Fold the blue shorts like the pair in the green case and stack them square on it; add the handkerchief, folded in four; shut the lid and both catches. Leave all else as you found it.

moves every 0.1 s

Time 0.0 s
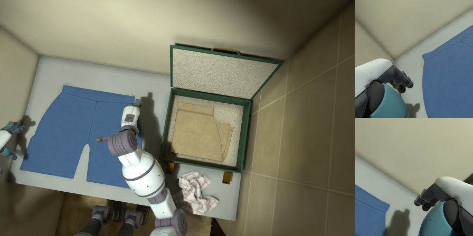C581 R449784294500600500514500599119t521486652i530630654m506630655e494788180 L315794268500600500485500401119t521513652i530370654m506370654e296782139

hold
B497497505
B489490519
B479481535
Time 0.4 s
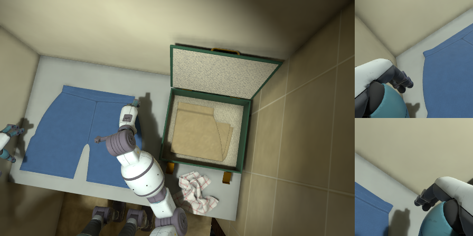C581 R447785293500600500512500599119t521486652i530630654m506630655e494788180 L313794265500600499487499401119t521513652i530370654m506370654e298782135

B472475547
B470473549
B474476543
B482484530
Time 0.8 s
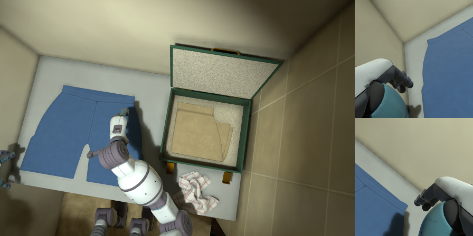C581 R437783282500600501498499600119t521486652i530630654m506630655e499788179 L309793234500600500502500400119t521514652i530370654m506370654e310782107

B493493513
hold
hold
hold
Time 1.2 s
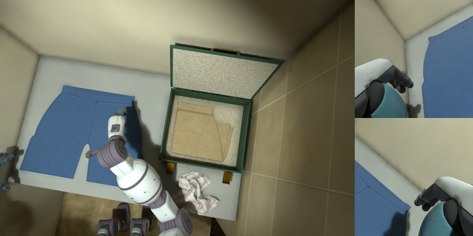C581 R435784283500600500496500600119t521486652i530630654m506630655e499788179 L308794234500600500503500400119t521514652i530370654m506370654e313782103

hold
hold
hold
hold
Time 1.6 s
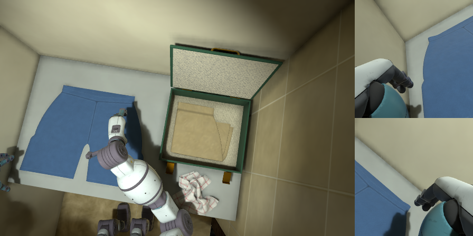C581 R436784282500600500497500600119t521486652i530630654m506630655e499788179 L308793233500600500503500400119t521514652i530370654m506370654e312782103

R498501502
R491503505500501500500t500503501i500497501m500496500 L500502501t500497501i500503501m500504500
R483505509t500507501i500493501m500493500 L500503501500501501500t500493501i500507501m500507500
R471508516500502500500t500510501i500490501m500490500e479498516 L500506503500502502500t500490501i500510501m500510500
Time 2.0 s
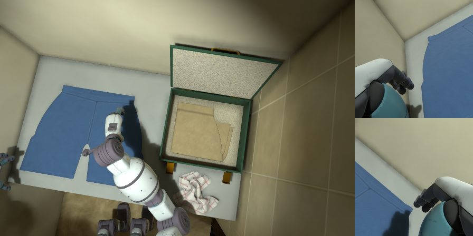C581 R431785285500600500498500600112t521492653i530623655m506625654e496788181 L308794233499600500502500400111t522508653i530377655m506375654e312782103

R462511522500503500500t500510500i500490500m500490500e484491526 L500508505500502503500t500490500i500510500m500510500
R458513524500503500500t500510500i500491500m500490500e492485534 L500509505501502503500t500490500i500509500m500511500
R459512524500503500500t500510500i500491500m500490500e493483535 L500509505501503503500t500490500i500509500m500511500
R459513523500503501500t500510500i500490500m500489500e493480537 L500510504500503503500t500490500i500510500m500511500
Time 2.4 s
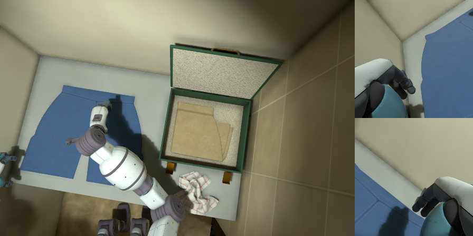C581 R413791295501600499503501600086t522505653i530611655m506611654e490782194 L308799235494600500498500400085t522495653i530389655m506390654e312782103

R459512524501503501500t500511500i500490500m500489500e494477539 L500508505500502503500t500489500i500510500m500510500
R460512524501503501500t500511500i500490500m500489500e483481532 L500508504500502502500t500489500i500510500m500510500
R459514524500503501500t500510500i500490500m500489500e468489522 L500509504500503502500t500490500i500510500m500510500
R458512524501503501500t500510500i500490500m500494500e460492517 L499508504501503503500t500490500i500510500m500506500
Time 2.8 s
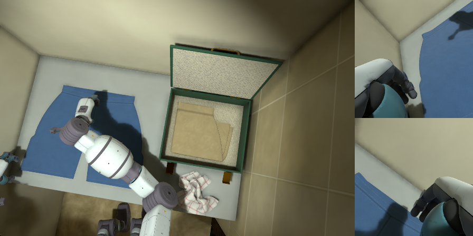C581 R396796305500600499507501600059t521518653i530597655m506597655e482775207 L308802238491600500494500400059t522482653i530403655m506403655e311782104

R458513523501503500500t500502500i500495500m500495500e459491515 L499509504501502503500t500498500i500505500m500505500
R459512523501503500500t500502500i500496500m500496500e458489514 L500509504501502503500t500498500i500504500m500504500
R458512523501503501500t500503500e458486514 L500508505501503503500t500502500i500501500m499500500
R458513523501503501500t500505499i500495499e463480519 L500508505500503502500t500495499i500505499m500501499
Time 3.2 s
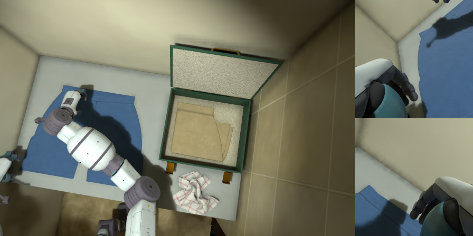C581 R378802315501600499512501599049t522523653i530592655m506593654e464769214 L307806239486599502491500400052t522480653i530408655m505406654e311782104

R458513523501503501500t499500500i500500499e471470528 L500509504500502502500t500499500i500501500m500501500
R458512524501503501500t500501500i500500499m500499500e474461534 L500509504500502503500t500499500m501500500
R459512524501503501500i500502500m499500500e470456533 L500509504501502503500t500494500i500503500m500502500
R459512523500503501500t500501500m500501500e462454528 L500508504501503503500t500498500i500499500m500501500
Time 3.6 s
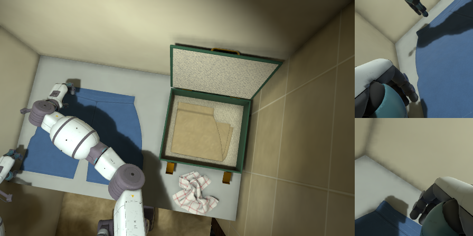C581 R360807325501600500516500599047t521524653i530591654m505592654e450754227 L307809241482598502488500401045t522475653i530411655m506407654e311782105

R460512522500503501500m500501500e454453522 L500508504500503502500
R467509519501503501500e456460513 L499507503500502502500
R476506514501502501500e464471506 L500505502
R488503507e480485502 L501503501t500501500
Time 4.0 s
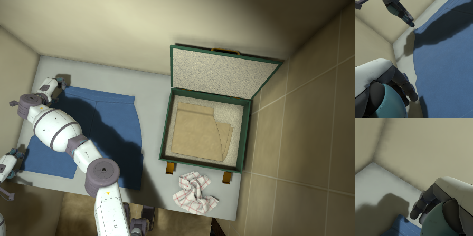C581 R347811332501600499520501598048t521524653i530592654m506593655e432737232 L307812243480598503485500401047t522475653i530408655m506408654e311782105

Re494496501
hold
hold
hold
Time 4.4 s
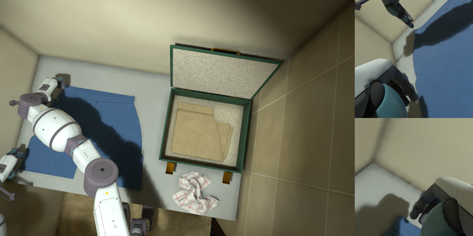C581 R348811332500600500520500598048t521524653i530592654m506593655e431735233 L307812243480598503485500401048t521476653i530408655m506408654e311782105

hold
R499500500 L499500500
hold
hold
hold
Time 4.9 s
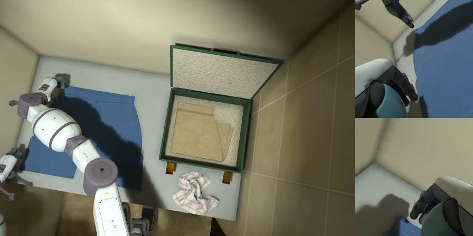C581 R347811332500600500520500598048t521524653i530592654m506593655e430736232 L307812243480598503485500401048t521476653i530408655m506408654e311782105

R499508498499500500500e497511496 L500505498e491496497
R499521495498500500500e495534490 L500515496498500500500e478491494
R500532493m500499500e495555487 L499524495e471491494
R501526499e495560487 L499522499e470494497
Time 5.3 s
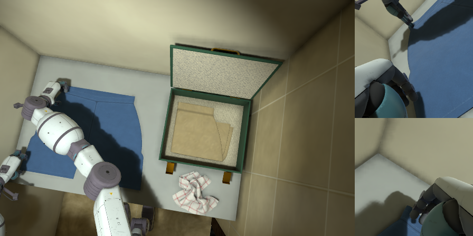C581 R347821329500600497520503598048t521524653i530592654m506592654e429748229 L306820241480598500485497401048t521476653i530408655m506408654e303779103

R500509505e491551488 L500512504502501500500e472495500
R501493508503501499500e486532486 L500500507503501500500e475493503
R501487507e487512489 L500495505e484492503
R499489503503500500500e493499494 L500495503e494494502
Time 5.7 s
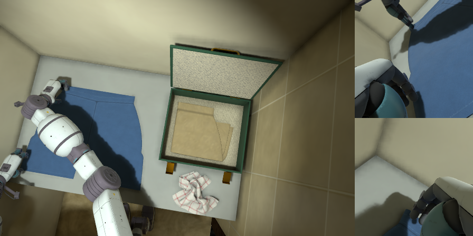C581 R347819332500600499520501598048t521524653i530592654m506592654e424763224 L307820243480598503484500401048t521476653i530408655m506408654e293777104

Re498499497 Le500498499
hold
hold
R499503502 L498503501501500498500
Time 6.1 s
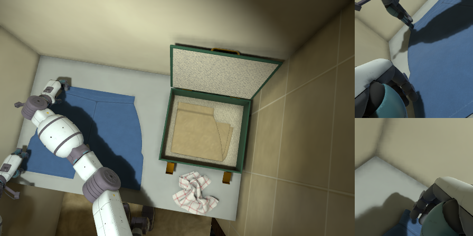C581 R347819332500600500520500598048t521524653i530592654m506592654e424763223 L307821243480598503484500401048t521476653i530408655m506408654e293776104

R498508505502501500500e502493508 L496506503501500496500
R497513507e503490511 L495510504502500494500
R498514508503501500500e502489511 L494510505502499493500
R499511506e501493507 L496508503501499494500
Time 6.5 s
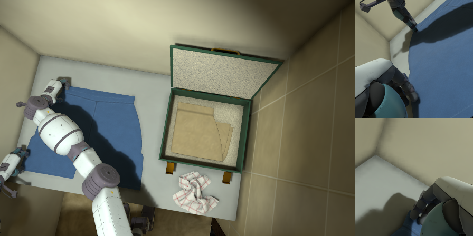C581 R346825335500600504522496598048t521524653i530592654m506592654e424759226 L305825245489599505485504401048t521476653i530408655m506408654e293776103

R500504503e501497503 L498503502501500497500
hold
hold
hold
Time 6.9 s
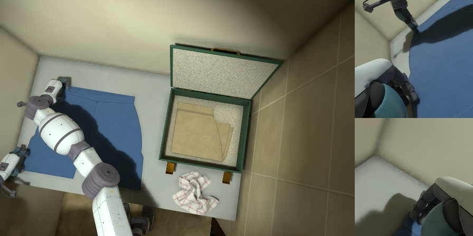C581 R346825335500600504522496598048t521524653i530592654m506592654e424758227 L305825245490599506485504401048t521476653i530408655m506408654e293776103

hold
hold
L501501499
R501501500
hold
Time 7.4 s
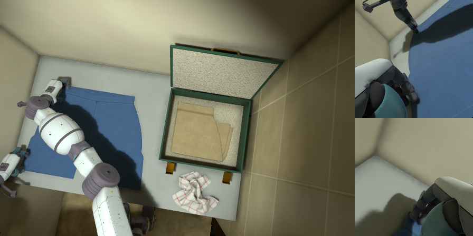C581 R346825335500600504522496598048t521524653i530592654m506592654e424758227 L305825245490599506485504401048t521476653i530408655m506408654e293776103

hold
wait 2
R500502500 L500501500
R500503500 L499503500
R500503500 L499504500
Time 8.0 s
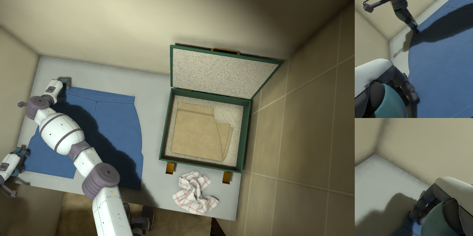C581 R346826335500600504522496598048t521524653i530592654m506592654e424758227 L305826245490599506485504401048t521476653i530408655m506408654e293776103

R500503501 L500503500
R500504500 L500503500
R500504500 L500503501
R500504500 L499504500
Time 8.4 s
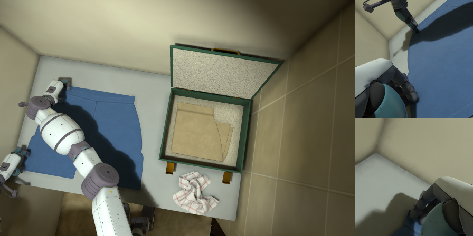C581 R346828336500600504522496598048t521524653i530592654m506592654e424758227 L305827245490599506485504401048t521476653i530408655m506408654e294776103

R500503500 L499503500
R500504500 L500503500
Rm500501500 L500503501
Ri500501501 L500504501
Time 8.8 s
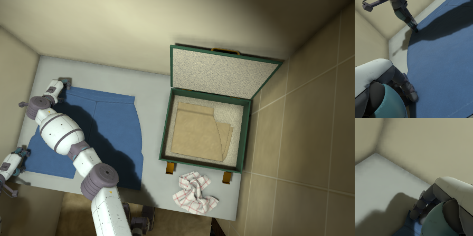C581 R346828336500600504522496598048t521524653i530592654m506592654e423758227 L305828245490599506485504401048t521476653i530408655m506408654e294776103

R500504500t500499500 L499504501
hold
L499503500
hold
Rt501499501 Lt500501501
hold
Ri501500500
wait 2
Lt501502500
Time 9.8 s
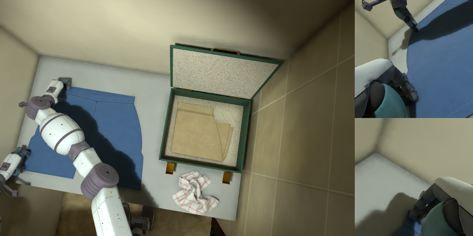C581 R346828336500600503522497598048t521524654i530592655m506592654e423758227 L305828245490599505485504401047t521475653i530408655m506408654e294776104

R500505500499501500500 L499503501499500500500
Rt500498500 L500503502498500500500
R500504501499500500500 L500503502497500500500
R500504500498500500500t501498500i499501499 L500503501497500500500t501502500
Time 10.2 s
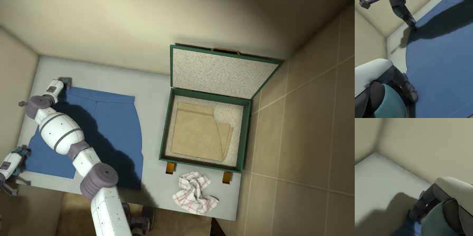C581 R346828336499600502522498597048t521524653i530592655m506592654e423757227 L305828245490599502485501401048t521476653i530408655m506408654e293776106

Rm500500501
L499504500
hold
hold
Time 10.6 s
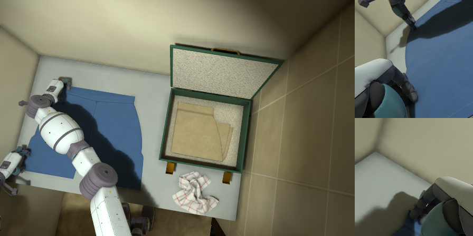C581 R346828336499600502522499597048t522523653i530592654m506592654e423756228 L305828245490599502485500401048t522477653i530408655m506408654e292776106

Rt500502500i500500501m500498501 Lt500499500i500502500m500502500
R499505498t500505500i500497501m500495500 L500504501t500495500i500505500m500504500
R499505497t500506500m500495500 L500504502m500504500
R499505497t500505500i500495500m500494500 L500504503i500505500m500504500
R499505497t500505500i500494500m500495500 L500505503t500496500i500506500m500504500
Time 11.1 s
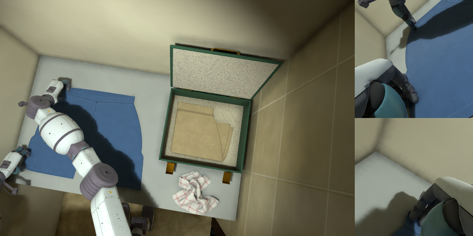C581 R346828335499600502522498597040t521528654i529589655m506587655e423757227 L305828246490599502485500401040t522473653i529412655m506412654e292776107

R499505496t500505500m500495500 L500505503t500496500m500504500
R499505496t500506500i500495500m500495500 L500504503t500496500i500506500m500504500
R500505497t500506500i500495500m500495500 L500504503t500496500i500506500m500504500
R499505497t500506500i500495500m500495500 L499505503t500495500i500506500m500504500
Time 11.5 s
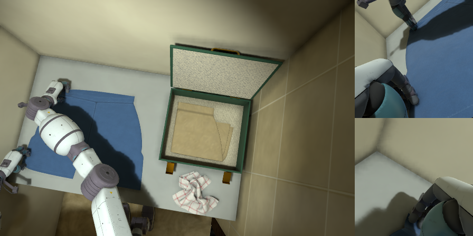C581 R346828334499600502522498597028t521533654i529583655m506581654e423758227 L305828247490599502485500401031t522469653i529417655m506417654e292777108

R499505497t500506499i500495500m500495500 L499505503t500495500i501507500m500504500
R499505496t500507499i501495500m500495500 L500504502t500495500i501507500m500504501
Rt500506499i501495500m500495500 L500504502t500495499i500502499m500504500
R500506497t500505500i500495500m500495500 L500505502t500495500m500505500
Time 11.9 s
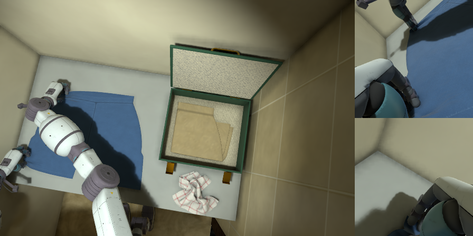C581 R345828333499600502522499597017t521538653i530576655m506575655e424759226 L305828249490599502485500401021t522464653i530422655m506422655e292777110

R500506496t500505500i500495500m500495500 L500505503t499495500m500505500
R499505496t501506500i500494500m500495500 L500504503t499496500m500505500
R499506496t501506500i500494500m500494500 L500504503t500495500i500498501m500505500
R499506497t500506500i500494500m500494500 L500504503t500494500m500506500
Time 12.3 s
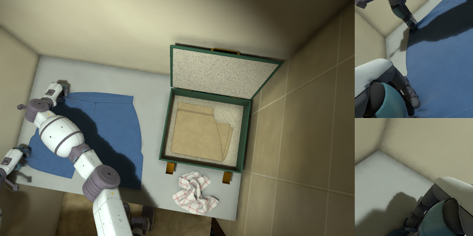C581 R345827331499600502522498597008t521542654i530572655m506570655e424760225 L305828249490599501485499401014t521460654i530423654m506428655e292778111

R500506498t500507499i500497499m500494499 L500504503t500494500m500506500
Rt501502499i500498499m500493499 Lt500494500m500506500
Rm500493499 Lt500494499m500506499
Rt502511497i499492498m500497498 Lt500493499m500506499
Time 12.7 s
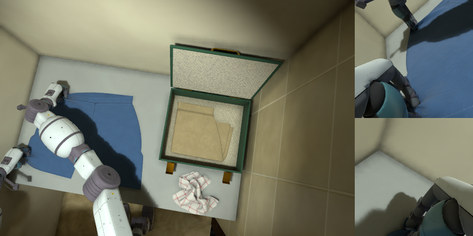C581 R345827331499600502522499597004t520543654i530570655m505566655e424761225 L305828250490599501485499401006t521456654i530423654m506435655e292778112

R500505499t503524492i499485494m501495496 Lt500493499
Rt505534487i499479491m501492495
Rt506533486i499479491m501490495 Lt501491497i500505499m500503498
Lt502480492i500513496m501508496
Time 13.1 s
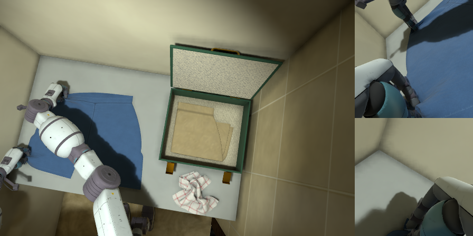C581 R345828331499600501522499597000t519547653i529567654m506566654e424761225 L305828250490599501485500401001t521452654i530423654m506437655e292778112

Lt503470487i500519493m501512494
Ri504480491 Lt503471487i500518493
hold
hold
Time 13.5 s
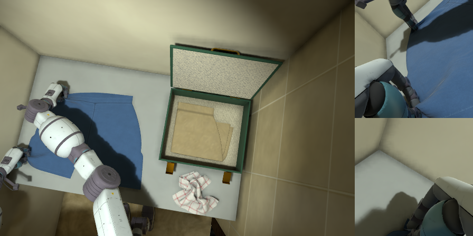C581 R345828331499600501522499597000t519547653i528566654m506565654e424761225 L305828250490599501485500401000t524447652i531427654m505440654e292778112

hold
R500502501 L500502500
R500491503501500500500e492493491 L500493503500500500500e491488502
R500478506502500500500e483480483 L500481505501500500500e484475504
R498470505e478465482 L499474505e482468504
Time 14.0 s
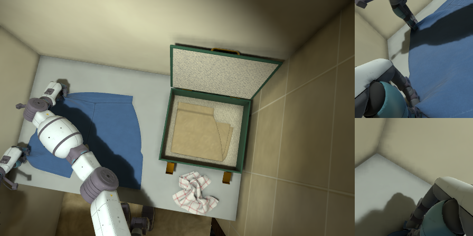C581 R345822333499600503522498597000t519547653i529566654m506565654e421758222 L305824252489599502485501401000t524447652i531426654m506442653e289773113

R499482497e483459488 L500482499500500500500e485470501
R500501492499500500500e492468494 L500495494498500500500e486475499
R501512493498500500500e498485499 L500505492e488483499
R501516494 Le494493498
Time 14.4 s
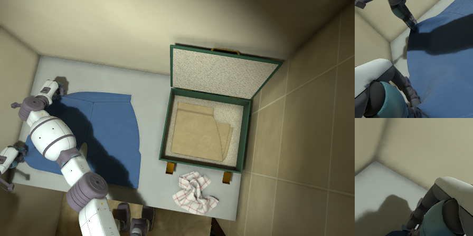C581 R345818331499600502522498597000t520547653i529566654m506565654e417744219 L306819251489599502485500401000t523445652i531426654m506446651e283763113

L499504498499500500500
hold
L498498501
hold
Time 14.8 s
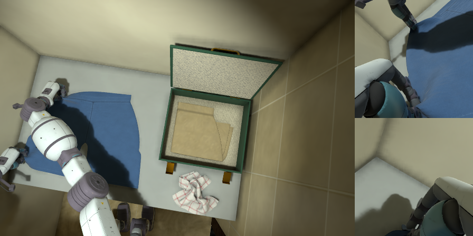C581 R345820331499600501522499597000t520547653i529566654m506565654e417745219 L306821250489599501485499401000t523445652i531426654m506446651e282763112

hold
hold
hold
R499501500 Le509509499
Le520519498
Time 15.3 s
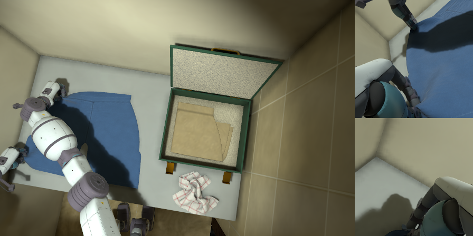C581 R345820331499600501522499597000t520547653i529567654m506565654e417745219 L305820250489599501485499401000t523445652i531426654m506446651e284764112

Le528525497
Le530525498
L501499500e531524500
Le532523501
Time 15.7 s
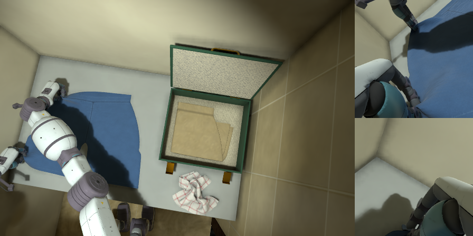C581 R345820331499600501522499597000t520547653i529567654m506565654e417745219 L305820250489599501485499401000t523445652i531426654m506446651e296774111

Le532522502
Le533521504
L500501499e534521505
Le534520506
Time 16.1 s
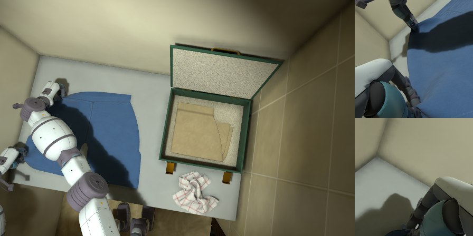C581 R345820331499600501522499597000t520547653i529567654m506565654e417744219 L305820250490599501485500401000t523445652i531426654m506446651e310783113

Le525514505
L500499501
hold
hold
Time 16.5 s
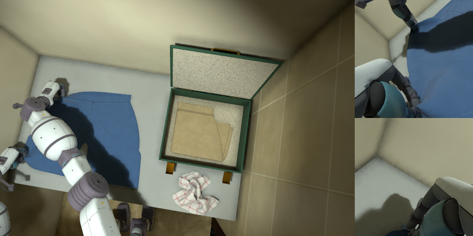C581 R345820331499600501522499597000t520547653i529567654m506565654e417745219 L305820250489599501485499401000t523445652i531426654m506446651e316787114

hold
hold
hold
hold
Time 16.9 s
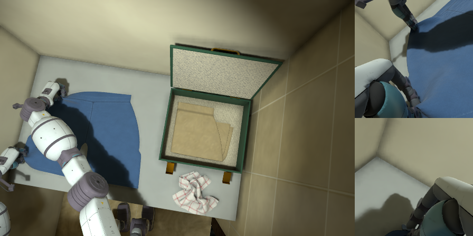C581 R345820331499600501522499597000t520547653i529567654m506565654e417745219 L305820250489599501485499401000t523445652i531426654m506446651e316787114

hold
R503496500500500501500 L504495500499500500500
R506492500500499502500e516511500 L509489499499500501500
R511488500500499503500e526516502 L516483499498500502500
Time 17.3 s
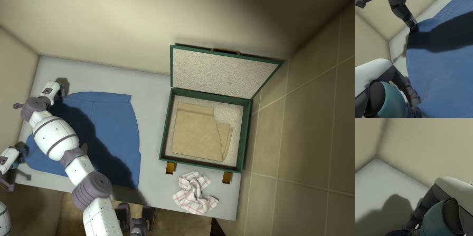C581 R346818331498600501522499598000t520547653i529567654m506565654e420748219 L307818250489599500486498401000t523445652i531426654m506446651e316787115

R515486499501499504500e532517504 L522480499497500503500
R517487498500499504500e536517504 L525479498497500503500
R517486498500499504500e536512506 L525479498498501502500
R517488498500499504500e535510507 L526482497497501502500
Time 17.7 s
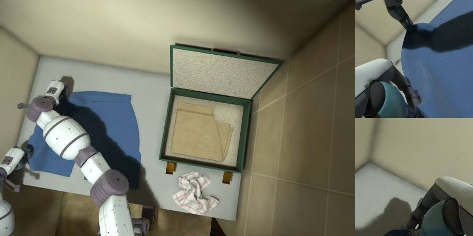C581 R353812330492600502520499598000t520547653i529567654m506565654e434754221 L318809249485599497485494401000t523445652i531426654m506446651e318788118

R517487498500499504500e536507507 L526482497498500503500
R518488498500499504500e536504508 L527483497498500503500
R519488498500500504500e536502508 L528484496498501503500
R519488498500500504500e536500509 L528484496497501503500
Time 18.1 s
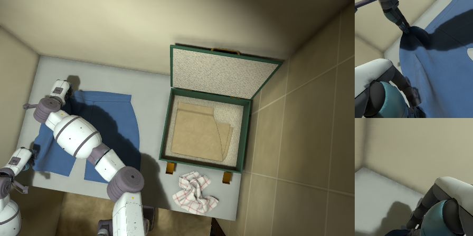C581 R360807329486599503520500598000t520547653i529567654m506565654e449757224 L329801247480598494485491402000t523445652i531426654m506446651e320789122

R519490498500499504500e537498509 L529486496
R520491498500499504500e536497508 L529487497498500502500
R520490498500499504500e532499503 L530488496498500503500
R520492497500499504500e527504498 L531489496498501503500
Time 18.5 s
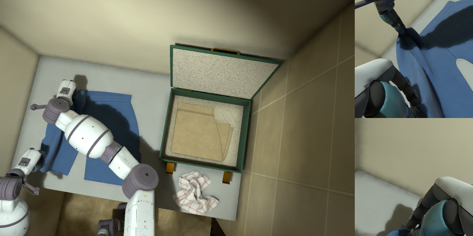C581 R367803328481598504519500598000t520547653i529567654m506565654e464756227 L340797246477597492486488402000t523445652i531426654m506446651e324791127

R520494497500499504500e525506496 L531491496498501503500
R520495497500500504500e524507495 L531493496498501503500
R520495498501500504500e524506495 L531494496498500503500
R519496498501499503500 L532494495499500503500
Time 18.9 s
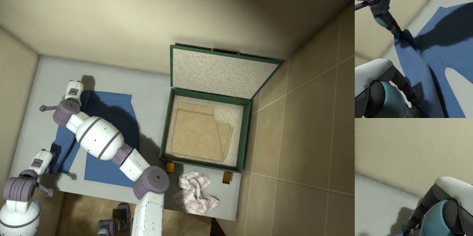C581 R376801327475597505518500598000t520547653i529567654m506564654e474759225 L354793244472595490486485402000t523445652i531426654m506446651e329793133

R519497497500499503500 L532494495499501503500
R519497497500500504500 L532495495499501503500
R519497497501500504500 L532496496499501503500
R519498497501499504500 L532497495499501503500
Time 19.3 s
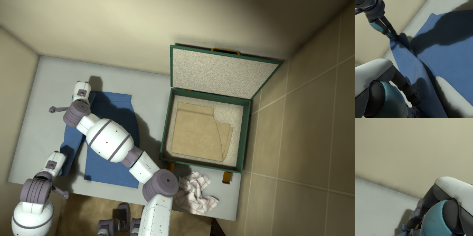C581 R384799325470595506517500598000t520547653i529567654m506564654e483762222 L368791242467594489485484402000t523445652i531426654m506446651e336795137

R519499497500499504500 L532497495499501503500
R519499497500500504500e516509489 L532499495499500503500
R519500498501500504500e516509487 L532500495500500503500
R518503497501499504500 L532502495500501503500
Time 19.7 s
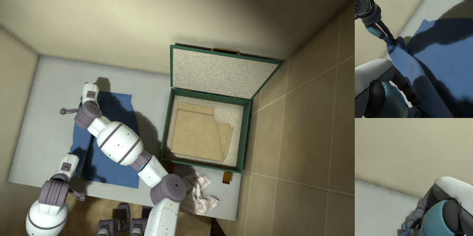C581 R392800324465593506517500599000t520547653i529567654m506564654e491765217 L381790239463592489486483403000t523445652i531426654m506446651e343797142

R519501498501499505500 L532503495500501503500
R519503496501499505500 L532505495500501503500
R520505497501500505500 L532507494500501503500
R519505497501500505500 L531507494501501503500
